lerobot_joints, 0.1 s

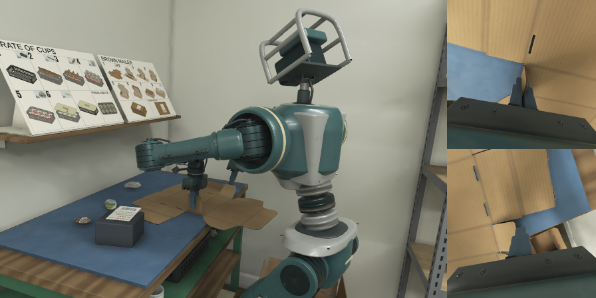R joints 32 41 -34 108 -135 95 27, 480 -247 65, 26 4 -96, 18 -98 1, 0. L joints 74 26 -94 100 -106 83 87, 416 65 48, 0 1 -100, 19 -98 -1, 2. Torso joints 363. Base. Camera -435 928 518, 63 -75 -19, -76 -65 6
{"right_j1.pos": 31.8, "right_j2.pos": 41.1, "right_j3.pos": -33.8, "right_j4.pos": 107.5, "right_j5.pos": -134.9, "right_j6.pos": 94.9, "right_j7.pos": 26.9, "right_grip.pos": 0, "left_j1.pos": 74.5, "left_j2.pos": 25.8, "left_j3.pos": -93.6, "left_j4.pos": 100.4, "left_j5.pos": -105.6, "left_j6.pos": 83.4, "left_j7.pos": 86.9, "left_grip.pos": 2, "t1.pos": 363.0, "forward.pos": 0.0, "left.pos": 0.0, "turn_left.pos": 0.0}

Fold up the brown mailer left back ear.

{"right_j1.pos": 29.5, "right_j2.pos": 42.4, "right_j3.pos": -31.9, "right_j4.pos": 104.8, "right_j5.pos": -134.3, "right_j6.pos": 91.5, "right_j7.pos": 23.3, "right_grip.pos": 3, "left_j1.pos": 74.1, "left_j2.pos": 25.6, "left_j3.pos": -93.5, "left_j4.pos": 99.8, "left_j5.pos": -105.4, "left_j6.pos": 82.8, "left_j7.pos": 86.4, "left_grip.pos": 0, "t1.pos": 362.7, "forward.pos": 0.1, "left.pos": -0.1, "turn_left.pos": 0.0}
